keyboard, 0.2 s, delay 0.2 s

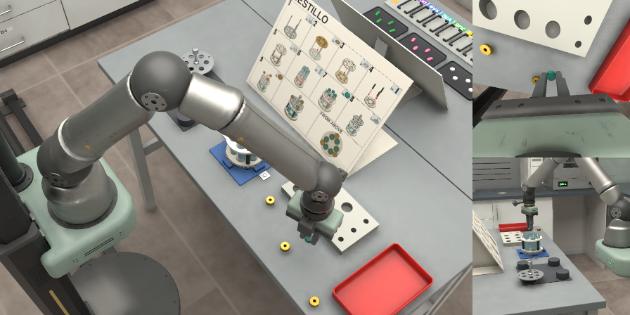R 163 1094 575, 0 100 0, 83 0 -55, 18. Base. Camera 2004, 0 81 59, 100 0 0

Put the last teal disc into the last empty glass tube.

> a17 r19 w41 x4
